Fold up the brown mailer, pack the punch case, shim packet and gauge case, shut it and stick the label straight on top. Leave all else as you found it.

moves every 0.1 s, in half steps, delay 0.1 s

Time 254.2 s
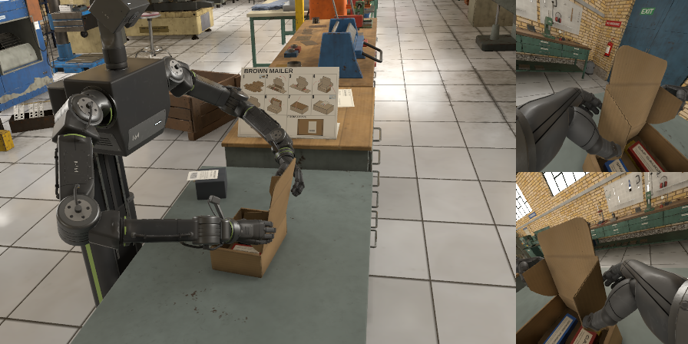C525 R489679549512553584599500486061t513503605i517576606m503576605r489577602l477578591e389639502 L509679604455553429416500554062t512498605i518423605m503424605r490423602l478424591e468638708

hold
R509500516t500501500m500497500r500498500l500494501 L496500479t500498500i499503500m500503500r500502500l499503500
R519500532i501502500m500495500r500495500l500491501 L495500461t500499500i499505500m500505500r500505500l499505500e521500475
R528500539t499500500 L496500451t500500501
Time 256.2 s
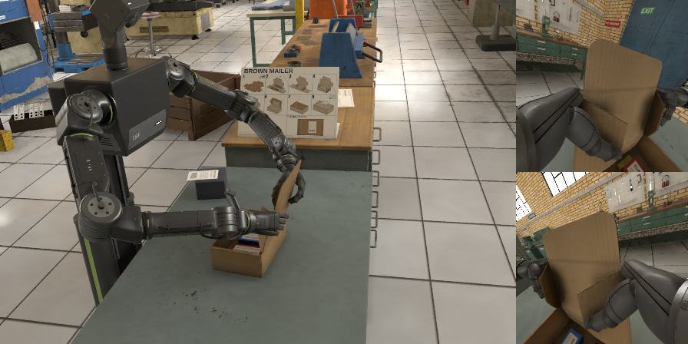C525 R499679559513553584599500485053t511501604i518582606m503552606r490551602l477547592e400640506 L511679590455553428415500553052t511501604i517425605m503449606r490449602l477449592e475640697

R499500504t501511500i500496500 Lt502489501i500504500m500500499
Ri500497500 L498498500t502484500i500506500m500500498
Rt501508500i500497500m500498500r500499500l500501500 Lt502487500i500505500m500502499
Rt501508500i500496500m500496500r500496500l500497500 Lt501487499i500507500m500506499r500502500l500502500
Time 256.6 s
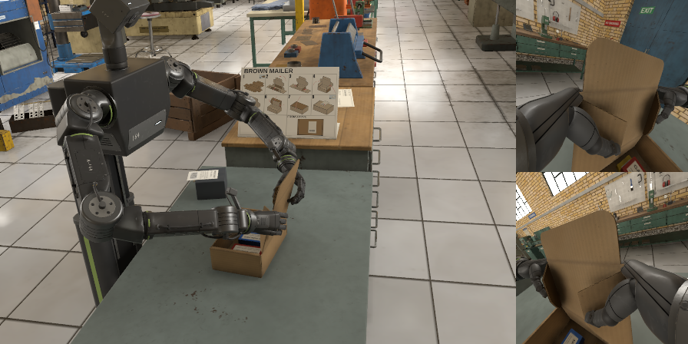C525 R499679559512553584599500486044t512508604i518578606m503551605r489562603l477563592e401640506 L510679589455553429416500554043t512495605i517428605m503451605r490443602l477441592e475640697

Rt501508500m500496500l500496500 Lt500490499i500507499m500508499r500507500l500507500
Rt501508499i500496500m500495499r500497500l500497500 Lt500495500i500505500m500508500r500508500l500508500
Rt500509499i500495500m500494499r500497500l500497500 Lt500496500i500504500m501509499r500508500l500508500
Rt500505499i500498499m500496499r500496500l500497500 Lt500495499i500503500m501509498r500506500l500506500
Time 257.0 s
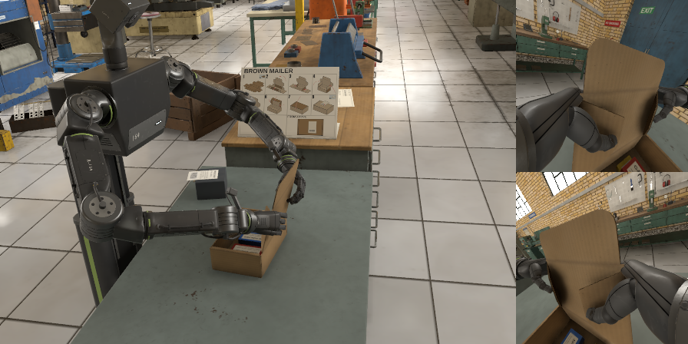C525 R499679560512553584599500486035t513513605i518574606m503548605r489558603l477560592e401640506 L511679589455553429416500554028t513486604i517436605m503454606r490448603l477446592e475640697

Ri500498500m500496500l500496500 Lt500492499i500504500m501509498r500505500l500505500
Rt500504500i500498500m500496500r500496500l500496500 Lt500492499i500504500r500504499
Lt500492499i500504500m501507497l500503500
Rt500506500l500498500 Lt500492499m501507496
